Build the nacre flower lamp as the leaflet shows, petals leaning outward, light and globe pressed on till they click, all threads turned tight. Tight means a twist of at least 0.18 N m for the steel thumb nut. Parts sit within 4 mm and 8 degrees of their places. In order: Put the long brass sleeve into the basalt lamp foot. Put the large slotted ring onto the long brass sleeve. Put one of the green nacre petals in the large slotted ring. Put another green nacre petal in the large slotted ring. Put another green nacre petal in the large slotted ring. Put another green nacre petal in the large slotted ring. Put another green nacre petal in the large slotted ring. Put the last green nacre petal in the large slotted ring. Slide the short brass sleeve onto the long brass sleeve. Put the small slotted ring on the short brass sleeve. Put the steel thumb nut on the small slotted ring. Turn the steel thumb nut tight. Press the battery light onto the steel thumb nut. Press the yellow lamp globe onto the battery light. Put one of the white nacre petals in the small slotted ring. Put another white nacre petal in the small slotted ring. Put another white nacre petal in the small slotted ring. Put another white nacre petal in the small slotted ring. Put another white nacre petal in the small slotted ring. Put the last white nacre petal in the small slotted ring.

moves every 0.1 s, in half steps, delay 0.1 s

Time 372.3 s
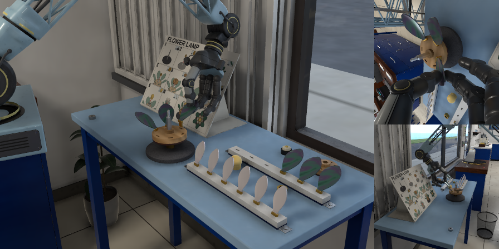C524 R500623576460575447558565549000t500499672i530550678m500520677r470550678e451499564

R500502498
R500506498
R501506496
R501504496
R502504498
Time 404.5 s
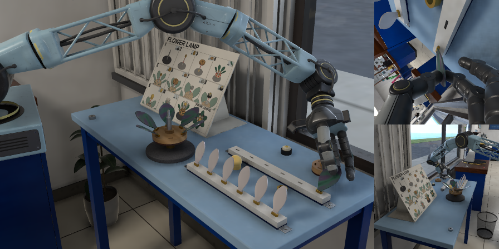C524 R589641497499562422551568553000t500500670i530550678m500521678r470550678e487546540

R500476500
R500466500500502500500
R492452501500512500500
R478442498500524500500
R456436498500544500500
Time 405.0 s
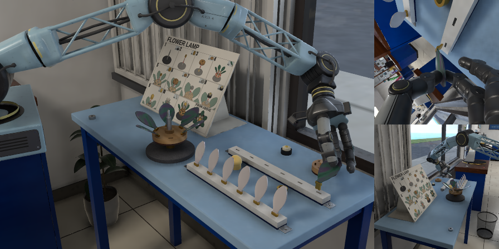C524 R588634497496563422553567552000t500500669i530550678m500520678r470550678e486543540

R431438498500562500500
R409446498500572502500
R392454499499576504500
R385460508499578504500
R382468514499580504500
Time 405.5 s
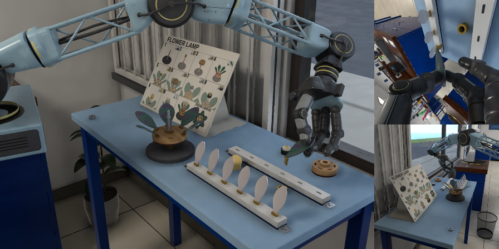C524 R567619497457563436573567517000t500500669i530550678m500520678r470550678e486541534

R383474520500580502500
R382478526500580502500
R382478534502580502500
R385482541502580502500
R390486548502580502500
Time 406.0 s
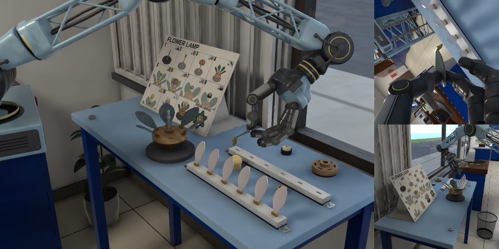C524 R534612504425563480566567465000t500500669i530550678m500520678r470550678e480522524

R393490552502576502500
R394496558502570500500
R394500569502562500500
R402508574500542500500
R409518575500524500500
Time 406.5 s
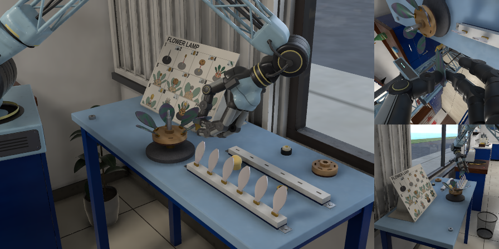C524 R504611521428562531530568433000t500500669i530550678m500520678r470550678e464498519

R425532568500512500500
R440540554
R461542536
R478536519
R491524506
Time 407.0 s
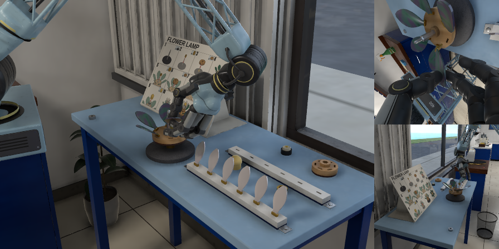C524 R486619537432562539522568430000t500500669i530550678m500520678r470550678e457491524

R498512502
R500504500
hold
hold
R502500502493496495500
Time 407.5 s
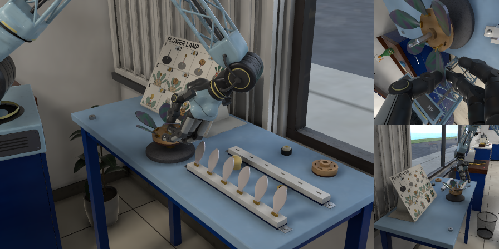C524 R485623538432562539522568430000t500500669i530550678m500520678r470550678e458492524

R504502503489494492500
R504504503491496492500
R502508498496498497500
R498508500
R494508501
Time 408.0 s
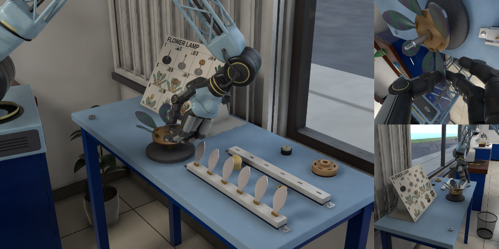C524 R486624538434567533527563427000t500500669i530550678m500520678r470550678e456491527

R494506501
R496504499
R498504500
R498504500
R500506500498500500500
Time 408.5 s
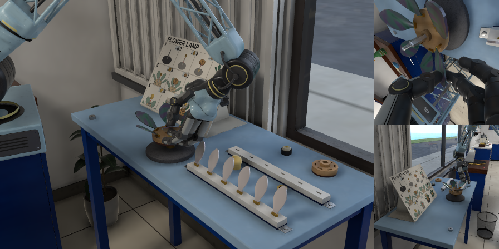C524 R485626538434567533527563427000t500500669i530550678m500520678r470550678e457491527

R502510502
R504512503498500500500
R502512502498500500500
R500508500
hold
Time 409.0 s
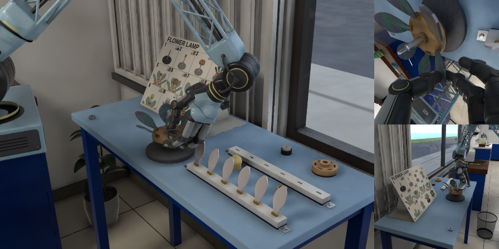C524 R485629538434568532527561426000t500500669i530550678m500520678r470550678e458493528

hold
hold
Rt500490505m500508500
Rt500482508m500508499
Rt500477509
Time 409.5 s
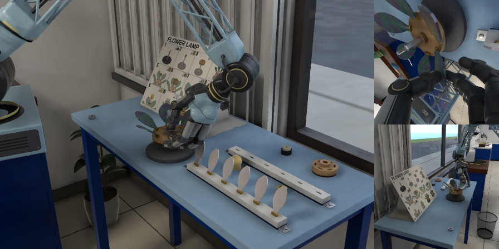C524 R485629538434568532527561426003t500496671i530550678m500523677r470550678e458493528

Rt500491504m500509500
Rt500503499m500511501
Rt500508497m500512501
Rt500508497m500510501
hold
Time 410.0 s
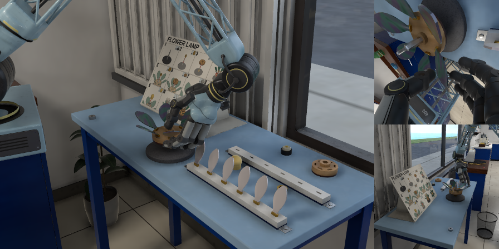C524 R485629538434568532527561426027t500487675i530550678m500538678r470550678e458493528

hold
R502496498
R505490495
R508478489
R509466485
